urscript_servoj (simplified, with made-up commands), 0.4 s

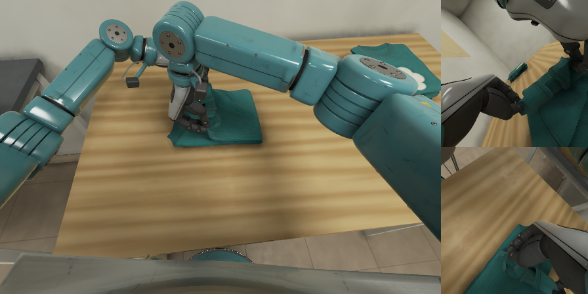R joints 86 -6 -79 71 73 -95 -20, 459 55 877, 4 -56 -83, -7 82 -56, 0, tips 14 45 122, 21 54 125, 2 53 125. L joints 63 25 -42 67 100 -63 -63, 610 80 878, 10 -42 -90, -20 88 -44, 0, tips 19 -44 123, 22 -59 127, 6 -48 122. Torso joints 242. Base. Camera 162 3 1279, 51 2 -86, 5 -100 0
right: servoj([1.5029, -0.1063, -1.3718, 1.2463, 1.2787, -1.6554, -0.3420])
right: rq_move(255)
right: set_thumb([0.014, 0.045, 0.122])
right: set_index([0.021, 0.054, 0.125])
right: set_middle([0.002, 0.053, 0.125])
left: servoj([1.0957, 0.4339, -0.7403, 1.1666, 1.7495, -1.1003, -1.0975])
left: rq_move(255)
left: set_thumb([0.019, -0.044, 0.123])
left: set_index([0.022, -0.059, 0.127])
left: set_middle([0.006, -0.048, 0.122])
set_torso([0.242])
set_base([0.000, 0.000, 0.0000])

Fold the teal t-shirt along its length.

right: servoj([1.5346, -0.1943, -1.4820, 1.1205, 1.3068, -1.6252, -0.3496])
right: set_thumb([0.020, 0.078, 0.102])
right: set_index([0.019, 0.029, 0.112])
right: set_middle([0.005, 0.042, 0.118])
left: servoj([1.0383, 0.4299, -0.6892, 1.1141, 1.8155, -1.1022, -1.2220])
left: set_thumb([0.021, -0.078, 0.103])
left: set_index([0.019, -0.027, 0.111])
left: set_middle([0.005, -0.041, 0.118])
